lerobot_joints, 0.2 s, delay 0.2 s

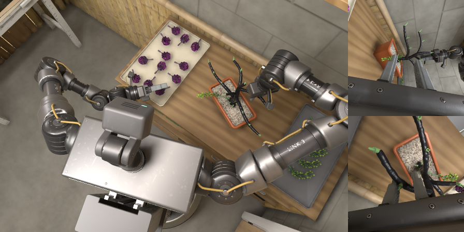R joints 121 48 -124 120 -70 13 -52, 450 -339 1004, -1 2 -100, -51 86 2, 26. L joints 59 44 -123 127 46 -12 -76, 421 54 946, 52 -85 -6, -34 -27 90, 36. Torso joints 744. Base. Camera 15 -151 1983, 26 11 -96, 28 -96 -4
{"right_j1.pos": 121.0, "right_j2.pos": 47.9, "right_j3.pos": -124.2, "right_j4.pos": 120.3, "right_j5.pos": -70.5, "right_j6.pos": 13.5, "right_j7.pos": -52.0, "right_grip.pos": 23, "left_j1.pos": 58.7, "left_j2.pos": 44.0, "left_j3.pos": -123.1, "left_j4.pos": 127.3, "left_j5.pos": 45.7, "left_j6.pos": -12.1, "left_j7.pos": -75.9, "left_grip.pos": 32, "t1.pos": 744.3, "forward.pos": 0.0, "left.pos": 0.0, "turn_left.pos": 0.0}

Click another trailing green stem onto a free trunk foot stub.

{"right_j1.pos": 120.9, "right_j2.pos": 48.4, "right_j3.pos": -122.1, "right_j4.pos": 125.6, "right_j5.pos": -71.5, "right_j6.pos": 11.8, "right_j7.pos": -26.4, "right_grip.pos": 0, "left_j1.pos": 56.8, "left_j2.pos": 44.2, "left_j3.pos": -122.4, "left_j4.pos": 126.9, "left_j5.pos": 47.6, "left_j6.pos": -10.6, "left_j7.pos": -73.9, "left_grip.pos": 32, "t1.pos": 744.6, "forward.pos": 0.0, "left.pos": 0.0, "turn_left.pos": 0.0}
